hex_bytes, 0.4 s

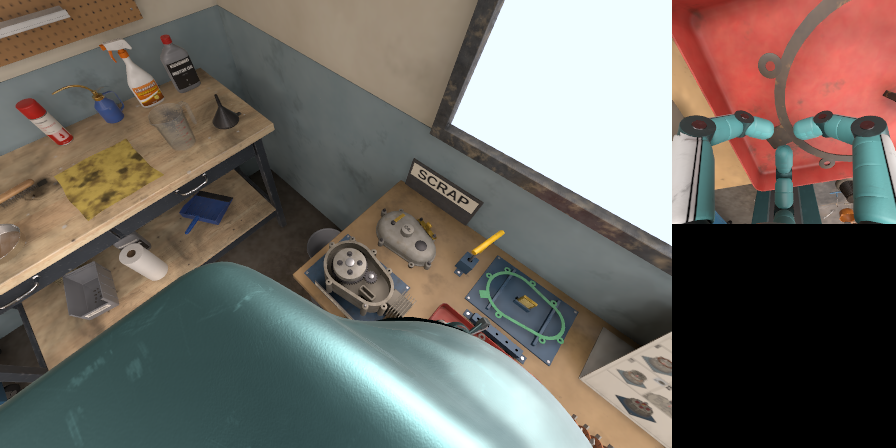R 285 818 90, 1 100 -1, 3 -1 -100, 24, tips 0 -20 136, 17 10 136, -18 10 136. Base. Camera 864, 0 86 52, 100 0 0

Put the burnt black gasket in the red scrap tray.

7F67F8992800800800D94800800800800800800800800800800800800
